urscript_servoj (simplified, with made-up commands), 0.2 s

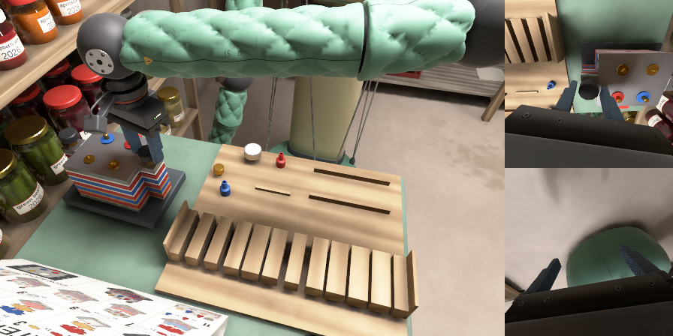R joints 23 -4 126 27 105 47 9, 267 -297 198, -36 34 -87, -87 -46 18, 110. L joints 78 8 -91 82 78 -86 -114, 777 -194 999, 0 0 -100, -15 -99 0, 43. Torso joints 818. Base. Camera 1115 158 1441, -62 -25 -74, -37 93 -1
right: servoj([0.3990, -0.0638, 2.1934, 0.4757, 1.8294, 0.8254, 0.1535])
right: rq_move(0)
left: servoj([1.3644, 0.1350, -1.5848, 1.4273, 1.3679, -1.4945, -1.9930])
left: rq_move(155)
set_torso([0.818])
set_base([0.000, 0.000, 0.0000])

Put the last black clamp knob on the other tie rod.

right: servoj([0.3970, -0.0616, 2.1920, 0.4699, 1.8276, 0.8248, 0.1576])
left: servoj([1.3443, 0.1338, -1.5624, 1.4259, 1.3449, -1.5115, -1.5059])
left: rq_move(144)
